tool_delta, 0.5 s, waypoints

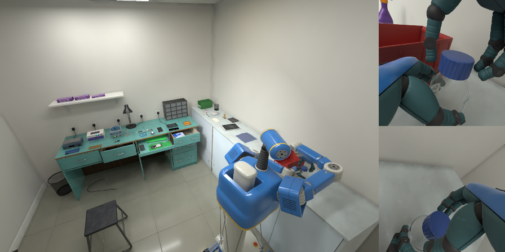R 933 1007 1059, 1 100 0, 78 -1 -63, 59, tips 13 9 124, 22 82 126, 4 85 126. L 929 1081 1055, 80 57 -17, -21 1 -98, 60, tips 21 -8 124, 20 -84 125, 4 -83 125. Base. Camera 2043, -2 47 88, 100 4 0

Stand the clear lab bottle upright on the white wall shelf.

R500500500500500500505t502498500i499505500m500502500 L500501500500500500485t500454488i501530494m501515497 B500500500
